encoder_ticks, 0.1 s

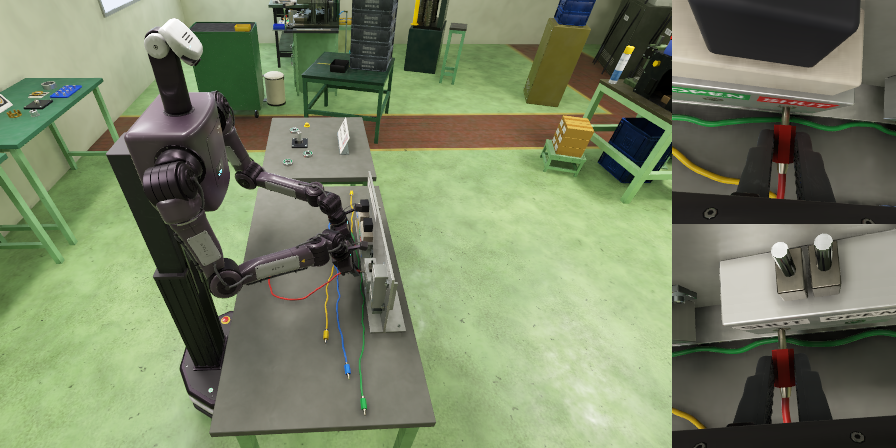R joints 13 11 -25 84 -27 -61 56, 559 -78 69, 42 16 -89, 0 -99 -17, 15. L joints 13 8 -27 83 -21 -62 51, 561 54 69, 43 -16 -89, 0 -98 17, 16. Torso joints 910. Base. Camera 428 -965 1060, 5 76 -65, 100 -5 2
2195,2175,1761,3007,1745,1351,2682,15,2198,2141,1742,2992,1814,1341,2629,16,910,0,0,2048

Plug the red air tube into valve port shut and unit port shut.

2211,2168,1763,2985,1744,1356,2677,0,2213,2134,1746,2970,1811,1345,2624,0,910,0,0,2048
